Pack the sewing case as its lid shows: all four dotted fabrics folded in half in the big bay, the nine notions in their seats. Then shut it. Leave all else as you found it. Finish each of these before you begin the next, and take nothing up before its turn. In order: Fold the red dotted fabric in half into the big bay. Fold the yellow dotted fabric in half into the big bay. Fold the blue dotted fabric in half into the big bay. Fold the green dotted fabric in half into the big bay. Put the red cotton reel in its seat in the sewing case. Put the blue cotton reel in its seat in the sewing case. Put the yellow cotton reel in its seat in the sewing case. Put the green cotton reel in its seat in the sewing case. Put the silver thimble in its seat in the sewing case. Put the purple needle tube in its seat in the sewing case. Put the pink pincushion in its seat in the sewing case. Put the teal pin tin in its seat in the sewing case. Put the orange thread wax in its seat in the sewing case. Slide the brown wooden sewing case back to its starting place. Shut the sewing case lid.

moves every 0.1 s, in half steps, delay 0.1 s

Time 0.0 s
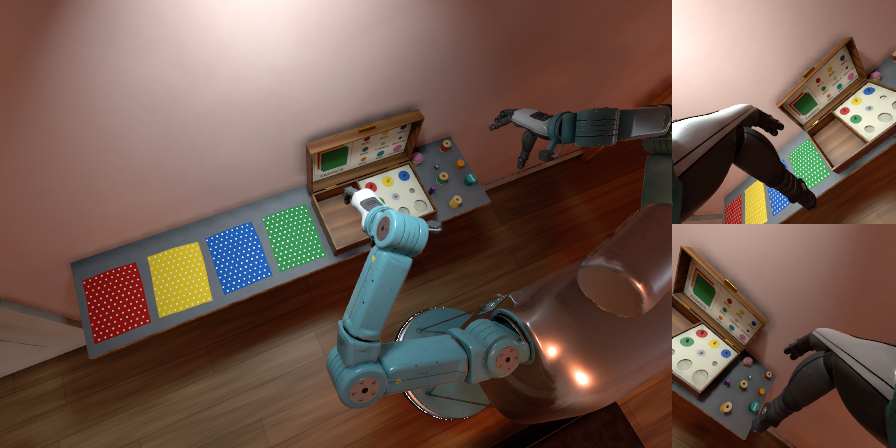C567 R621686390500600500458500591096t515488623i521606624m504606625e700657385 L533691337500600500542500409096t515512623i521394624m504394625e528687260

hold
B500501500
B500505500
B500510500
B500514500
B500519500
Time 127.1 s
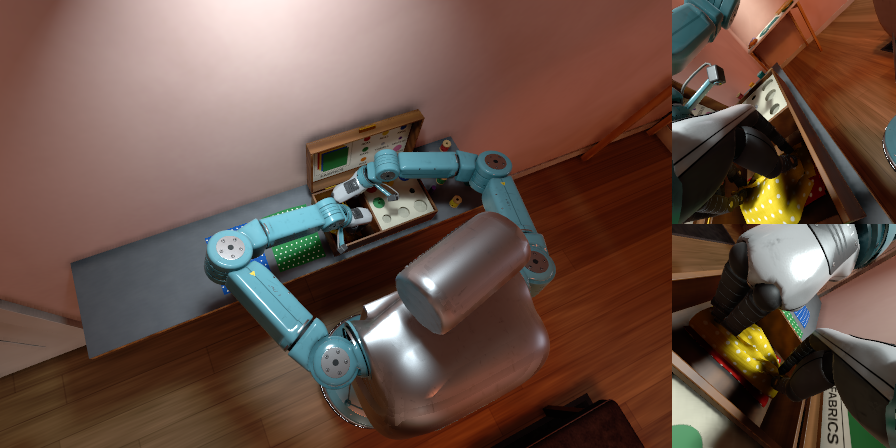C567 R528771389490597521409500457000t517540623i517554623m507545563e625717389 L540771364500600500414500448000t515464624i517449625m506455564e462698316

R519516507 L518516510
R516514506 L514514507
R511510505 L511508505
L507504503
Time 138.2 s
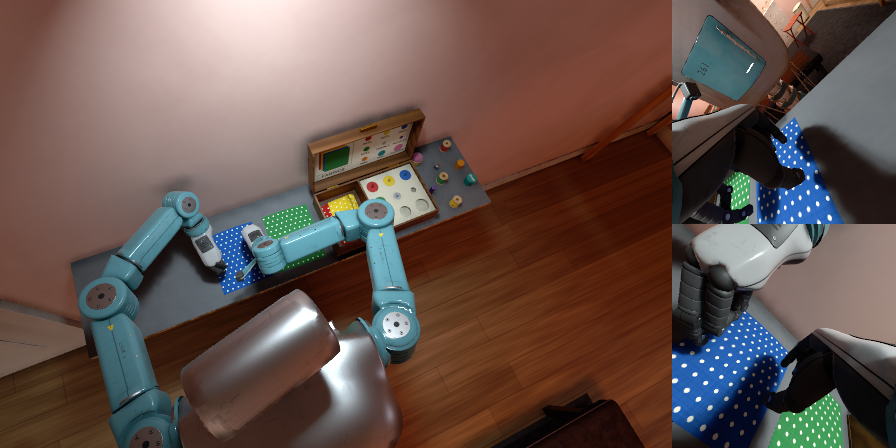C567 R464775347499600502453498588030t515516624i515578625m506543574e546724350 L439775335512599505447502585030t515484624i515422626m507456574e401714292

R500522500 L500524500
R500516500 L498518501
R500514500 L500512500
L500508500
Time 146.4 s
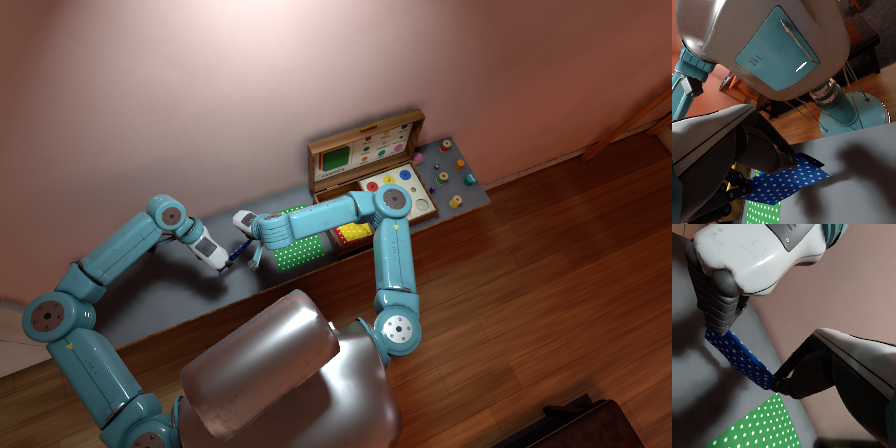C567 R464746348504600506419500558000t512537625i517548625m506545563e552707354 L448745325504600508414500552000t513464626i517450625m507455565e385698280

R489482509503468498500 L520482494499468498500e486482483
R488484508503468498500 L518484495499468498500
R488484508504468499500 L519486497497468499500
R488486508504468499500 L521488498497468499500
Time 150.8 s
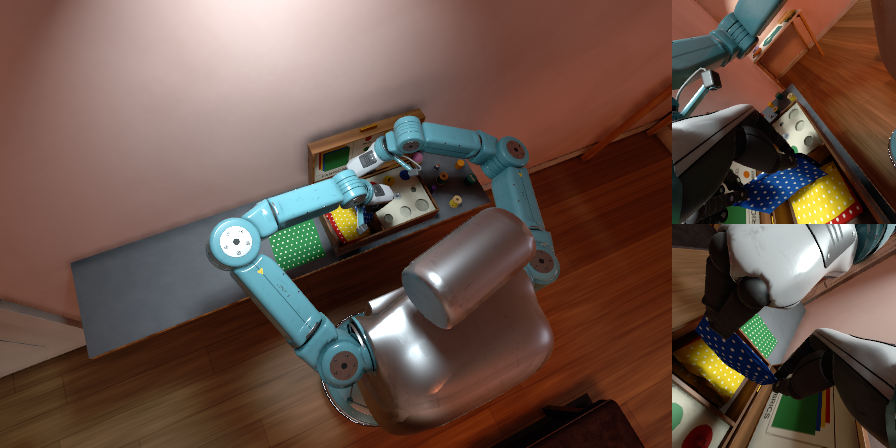C567 R536736391490597520409499458000t511537625i518547624m506545563e632705394 L550736367498600503413500450000t513464625i517450625m507455565e470675316

hold
hold
hold
hold
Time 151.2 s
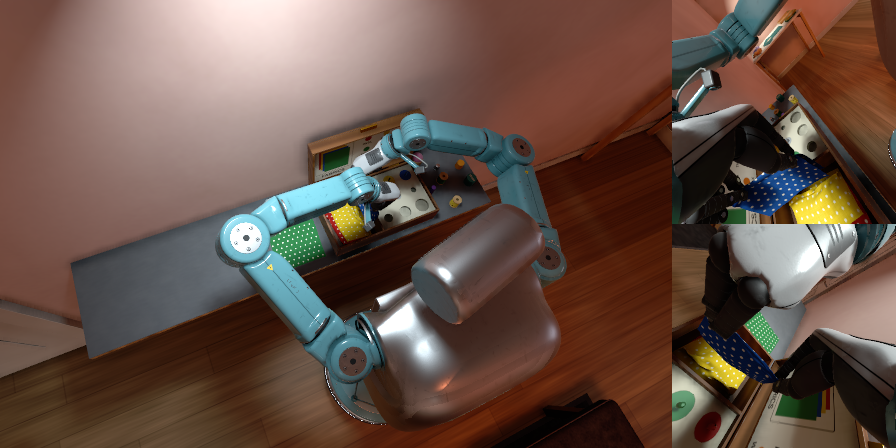C567 R537736392490597520409499458000t511537625i518547624m506545563e632705395 L551736368499600503413500450000t513464625i517450625m507455565e471675317

hold
hold
hold
hold
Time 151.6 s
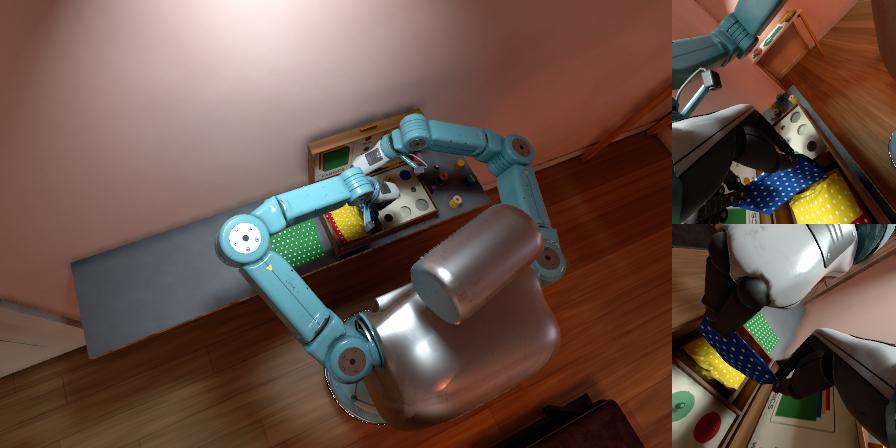C567 R537736392490597520409499458000t511537625i518547624m506545563e632705395 L551736368499600503413500450000t513464625i517450625m507455565e471675317

hold
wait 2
R500502500
R504508502 L504506502
R508516504500498500500 L509514506497500499500
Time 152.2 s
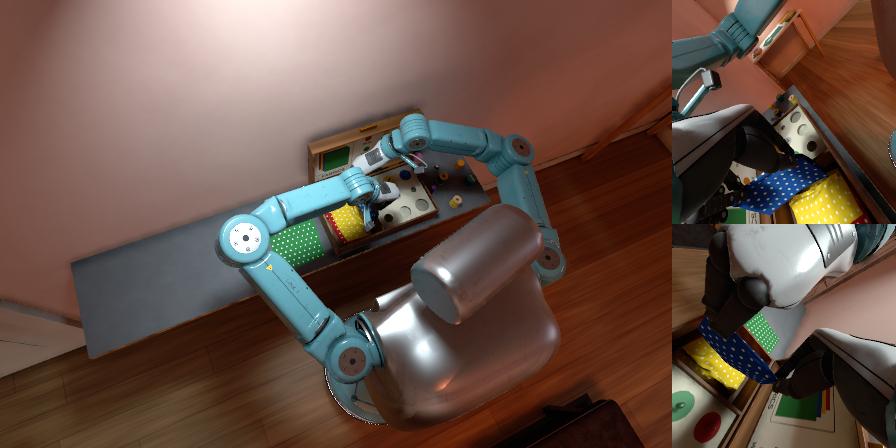C567 R537737392490597520409499458000t511537625i518547624m506545563e633705395 L551736368499600503413500450000t513464625i517450625m507455565e471675317

R513524508 L514524510496500498500
R515530509499498498500 L517528511496500498500
R515530509 L515528509496500498500
R512528507 L514528507
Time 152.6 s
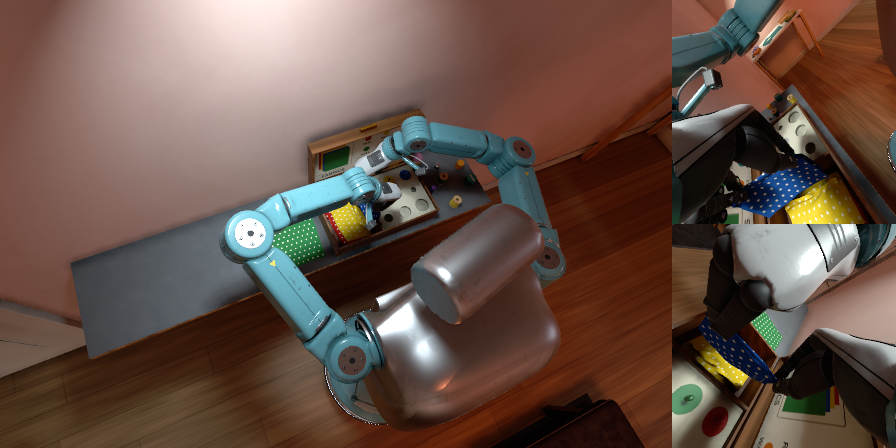C567 R540742394490597520410500457000t511537625i518547624m506545563e636709394 L554741370500600501413500451000t513464625i517450625m507455565e474679321

R512528507 L513528506
R512528507 L512526507
R511526505 L511526505
R509526503 L509524503e509506511
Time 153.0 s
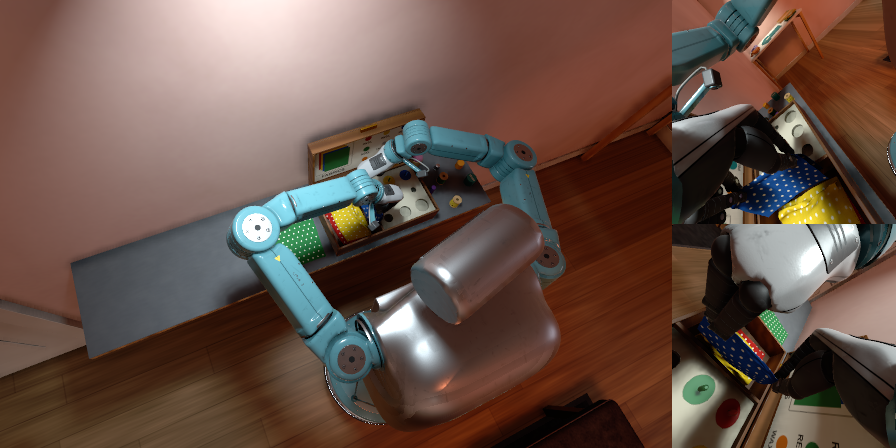C567 R543748395490598520410500457000t511537625i518547624m506545563e638712394 L557747371500600500413500450000t513464625i517450625m507455565e476681324

R504522502 L506522501e507502507
R500520500 L500520500
R496518498 L496518498
R493516497 L492516496
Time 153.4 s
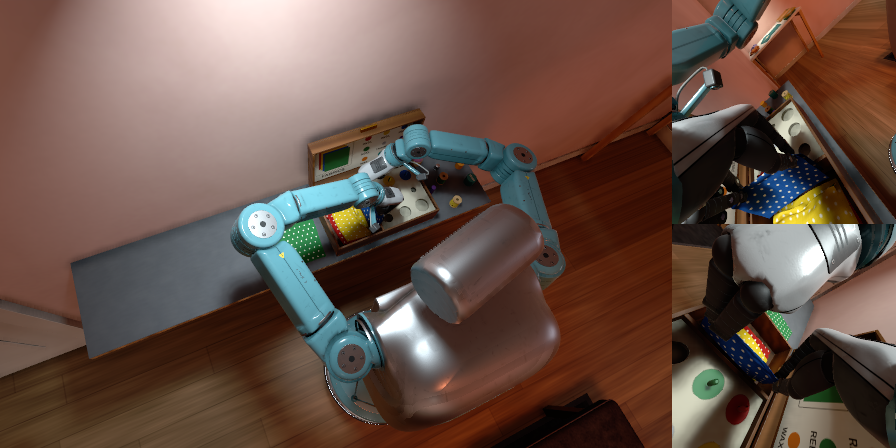C567 R543752395490598520410500457000t511537625i518547624m506545563e639714394 L558752371500600500413500450000t513464625i517450625m507455565e477683325

R489514495 L489514495
R486514493 L486514493
R482512490 L482512490
R480512492 L480512492
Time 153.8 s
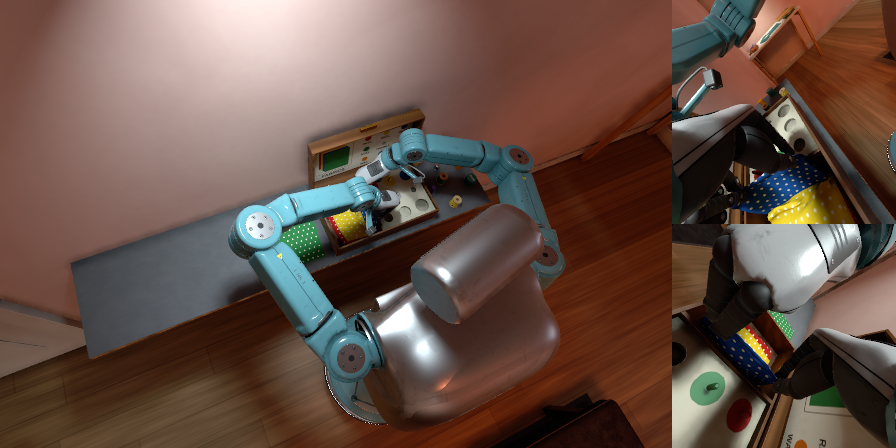C567 R541755394490598520410500457000t511537625i518547624m506545563e637715393 L555754370500600500413500450000t513464625i517450625m507455565e475684324

R480512492 L482514490
R482514490 L482516490
R483516492 L482516490
R483518492 L482516490
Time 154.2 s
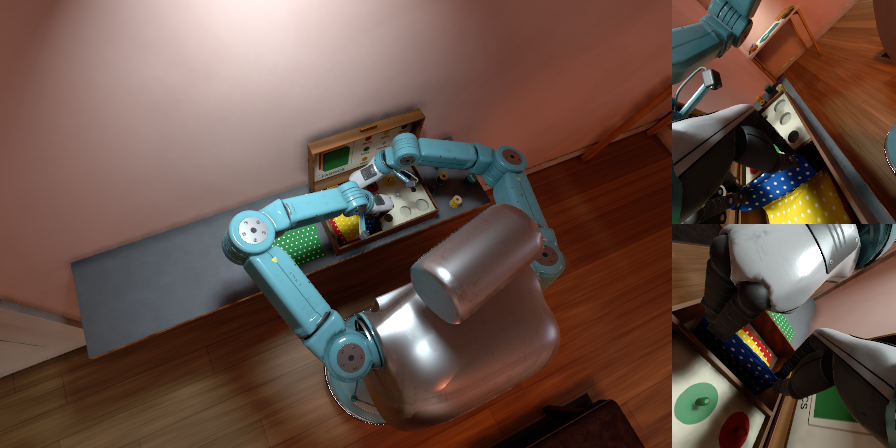C567 R537758392490598520410500457000t511537625i518547624m506545563e633717393 L552757368500600500413500450000t513464625i517450625m507455565e472686322

R482520490 L483518492
R483522492e484504498 L483520492
R482520490 L483522492
R483520492 L482520490e492504491
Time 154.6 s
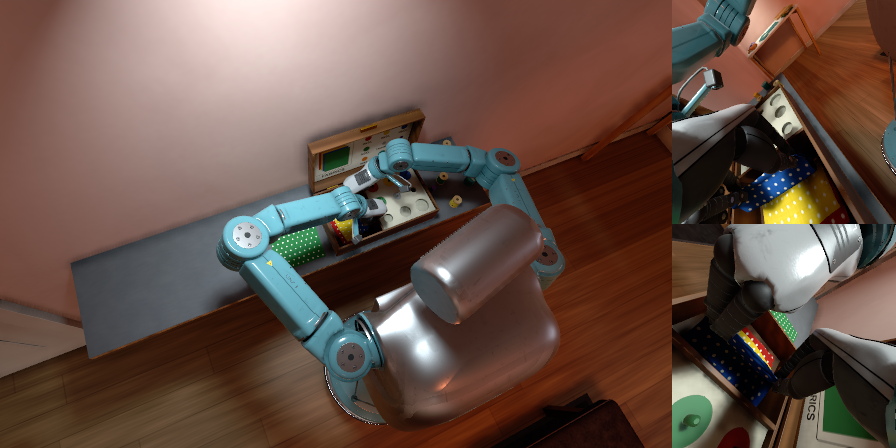C567 R534762390490598520410500457000t511537625i518547624m506545563e630718393 L548761367500600500413500450000t513464625i517450625m507455565e469688319

R483520492 L482520490
R483520492 L483520492
R483518492 L483520492
R483520492 L483520492
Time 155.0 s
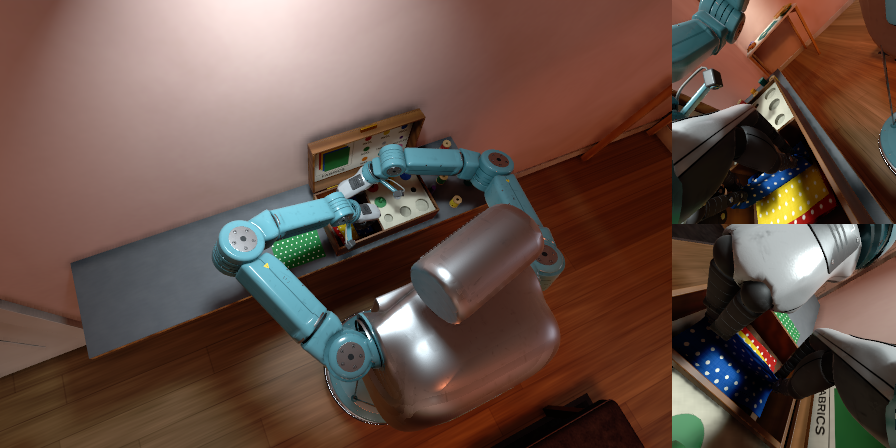C567 R530766389490598520410500457000t511537625i518547624m506545563e627720392 L544765365500600500413500450000t513464625i517450625m507455565e467690317

R483520492 L485520491
R483520492 L485520491
R483520492 L483520492
R483520492 L483518492
